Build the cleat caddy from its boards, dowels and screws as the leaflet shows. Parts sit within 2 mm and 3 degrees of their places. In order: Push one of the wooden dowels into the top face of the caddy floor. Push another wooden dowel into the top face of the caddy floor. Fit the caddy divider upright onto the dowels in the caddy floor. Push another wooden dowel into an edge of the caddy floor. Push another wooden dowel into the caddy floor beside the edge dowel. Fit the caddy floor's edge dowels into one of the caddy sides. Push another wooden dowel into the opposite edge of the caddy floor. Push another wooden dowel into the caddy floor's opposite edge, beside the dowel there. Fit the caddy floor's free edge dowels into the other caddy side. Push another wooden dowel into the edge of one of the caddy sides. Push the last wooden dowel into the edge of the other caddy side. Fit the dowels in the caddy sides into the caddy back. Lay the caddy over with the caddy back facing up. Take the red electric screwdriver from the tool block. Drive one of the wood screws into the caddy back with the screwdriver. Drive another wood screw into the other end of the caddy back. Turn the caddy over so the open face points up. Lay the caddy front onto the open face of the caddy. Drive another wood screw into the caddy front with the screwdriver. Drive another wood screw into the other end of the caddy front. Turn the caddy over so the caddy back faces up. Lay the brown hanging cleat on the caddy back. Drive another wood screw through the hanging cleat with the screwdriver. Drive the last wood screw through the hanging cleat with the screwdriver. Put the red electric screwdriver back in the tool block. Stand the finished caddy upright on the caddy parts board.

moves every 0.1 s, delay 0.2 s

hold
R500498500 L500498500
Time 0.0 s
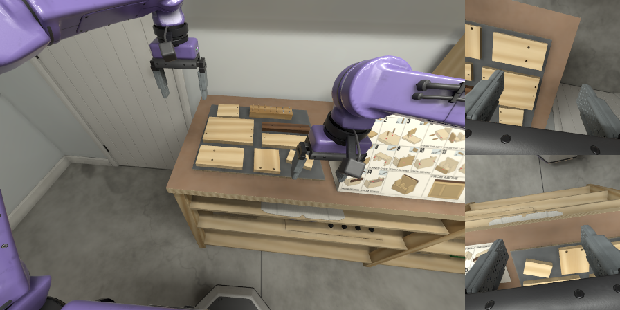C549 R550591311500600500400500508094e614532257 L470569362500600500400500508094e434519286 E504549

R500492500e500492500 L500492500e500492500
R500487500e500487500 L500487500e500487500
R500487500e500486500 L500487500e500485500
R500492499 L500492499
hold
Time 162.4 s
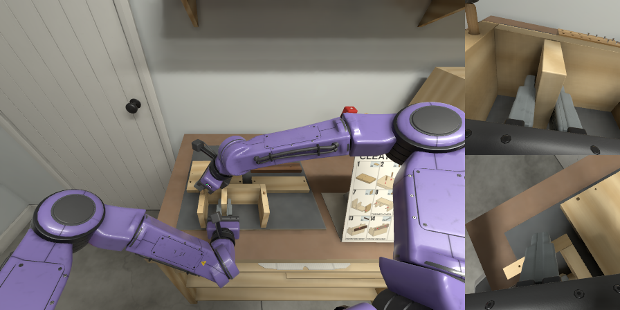C543 R473621341445581521535499594000e581549314 L494642342501521598600500499022e428578291 E485543

R500522500
R500522500
hold
hold
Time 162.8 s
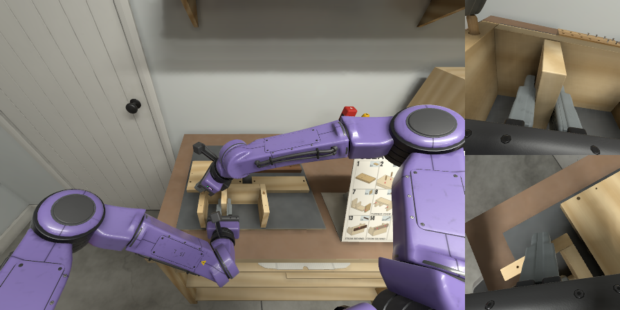C543 R473623342444580522535499594000e582551314 L494642342501521598600500499022e428578291 E485543

R500519500
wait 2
R501505500
R501494500
R501491500
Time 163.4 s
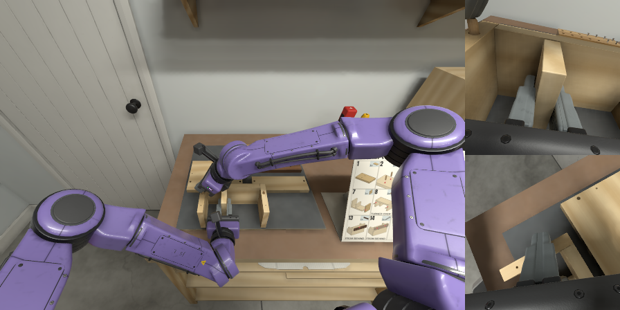C543 R473623342444580522535499594000e582551315 L494642342501521598600500499022e428578291 E485543

hold
R501493499
hold
hold
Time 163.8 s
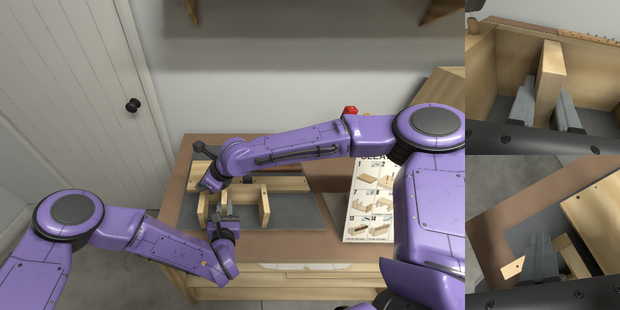C543 R474621341445581520535500594000e582549313 L494642342501521598600500499022e428578290 E485543

hold
R500497499 L500497500
R500491499e500492501 L500491500e500491500
R500482499e500483501 L500481500e500482500
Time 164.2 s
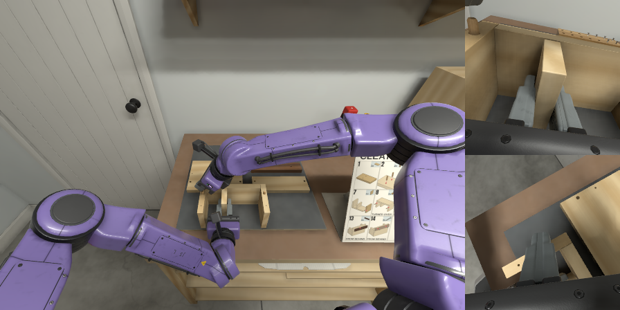C543 R474620341445581520535500594000e582549313 L494642342501521598600500499022e428578290 E485543

R500475499e500475501 L500473499e500475500
R500474499e500474501 L500472499e500474500
R500479499e500479500 L500477499e500479500
hold
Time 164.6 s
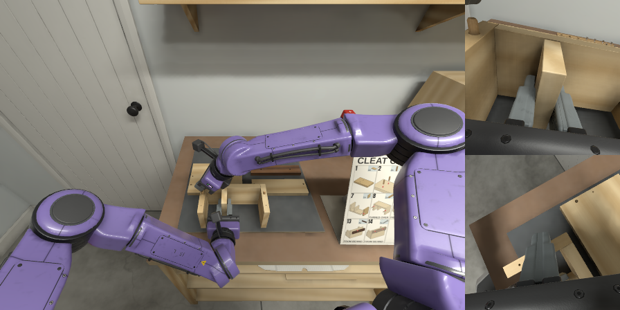C543 R474620341445581520535500594000e582550313 L494642341500522598600500500022e428578290 E485543

R500495500
hold
hold
L500498499
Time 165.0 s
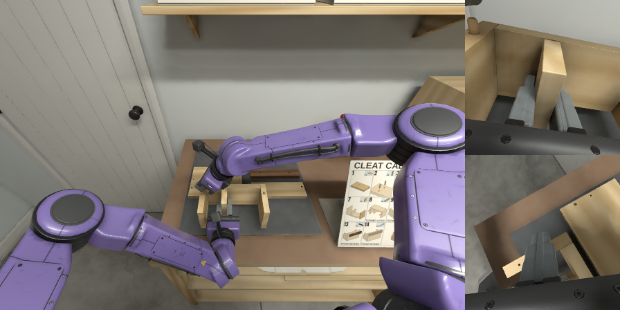C543 R474620341445581520535500594000e582550313 L494642342501522598600500499022e428578290 E485543

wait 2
R500487499500500500532
R502474500500501499500
R510459502498503496500
R522452506495507492500
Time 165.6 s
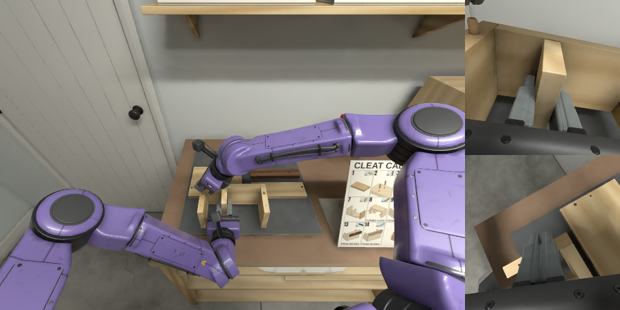C543 R474619341445581520535500594031e583548312 L494642341501522598600500499022e428578290 E485543

R539454511490513484500
R554460515485518478500
R564469516483521474500e499476485
R568477516482521473500
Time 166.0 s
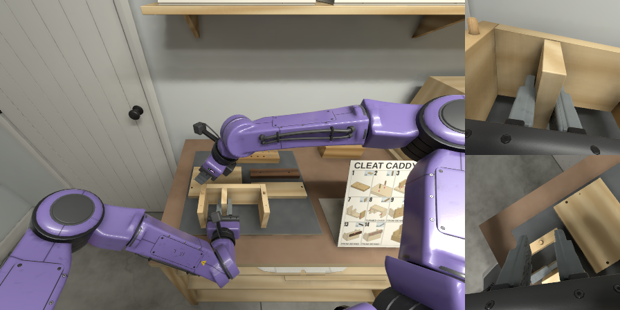C543 R482605343456588520543501590032e585541307 L494642342501521598600500499022e428578290 E485543

R563486515483520474500
R555494513485518476500
R541503510489514482500
R528508507492509487500
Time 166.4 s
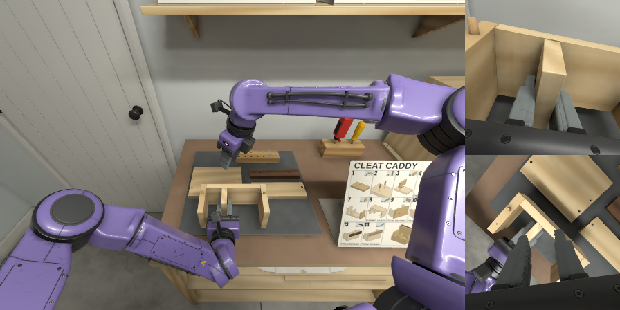C543 R502598348485598508563503578032e583535304 L494642342501521598600500499022e428578290 E485543

R516509503
R509506501498502496500
hold
hold
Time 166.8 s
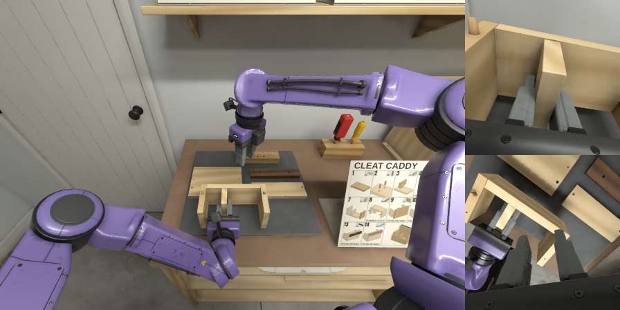C543 R511600350499600500570501571032e581535304 L494642341501522598600500499022e428578290 E485543

hold
hold
L500483499
L499468498
L494453495499498498500e482473495
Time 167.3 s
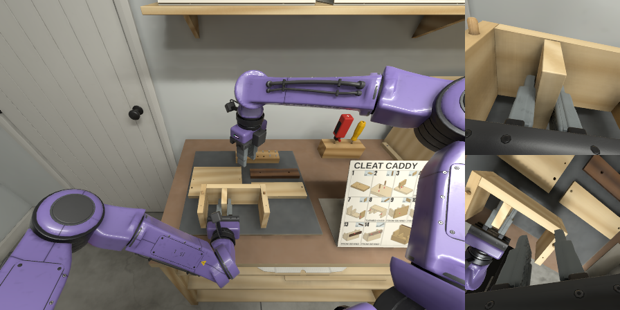C543 R512601351500600500571500571032e581535304 L494642342501522598600500499022e428577290 E485543

L487452490496495496500e474474492
L480466484489486490500
L475486480482478484500
L475502477477470479500
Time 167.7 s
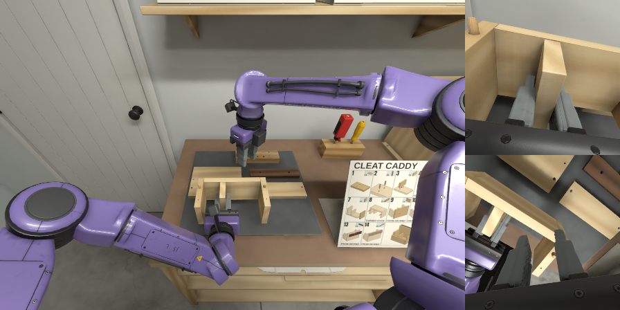C543 R512600351500600500571500571032e581534304 L491628339496526596600497505022e421569288 E485543

L477510477476466477500
L480511476477463477500
L483511476479462478500e505505502
Re500499501 L486510475480460478500e507498502
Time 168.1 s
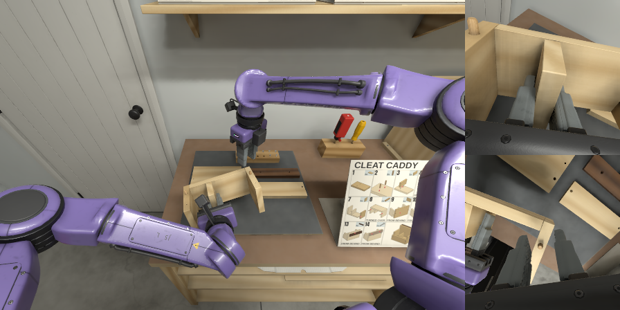C543 R512600350500600500571500571032e581534304 L483629332474553581589480541022e418572287 E485543

L489508475481458478500e509493502
L492507475483456479500
L494504476484455480500
L497503476485454482500e507484500
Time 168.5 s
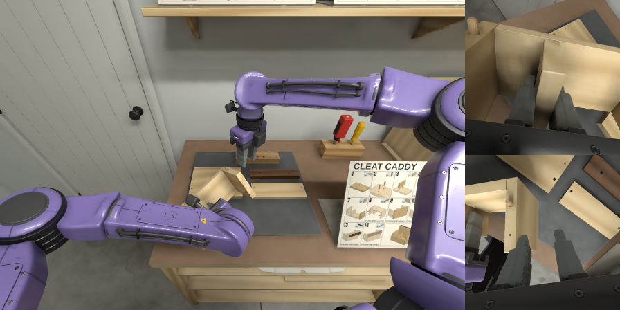C543 R512601351500600500571500571032e581535304 L479633326461574555561476576022e420572288 E485543

L499502476485453483500e504486499
L501500477486452484500e503488499
L502498478486451486500e500488498
L504497479486450487500e498490498
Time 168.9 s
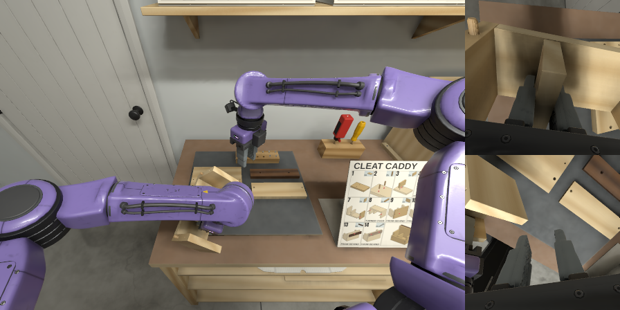C543 R512601351500600500571500571032e581535304 L478634319458589519511484598022e421567288 E485543

L505496480485450489500e496494498
L507494482484450490500
L508493484483450491500
L509491487482450493500e490500497
